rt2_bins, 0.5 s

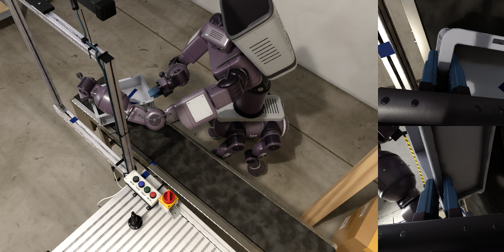R 623 134 121, 87 34 -36, -34 -13 -93, 12. L 933 144 102, 13 -35 -93, -93 -36 1, 14. Camera 555 1171 1346, -8 -56 -82, -100 5 6

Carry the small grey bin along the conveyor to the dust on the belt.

0 100 107 129 128 128 189 238 85 182 128 128 127 189 255
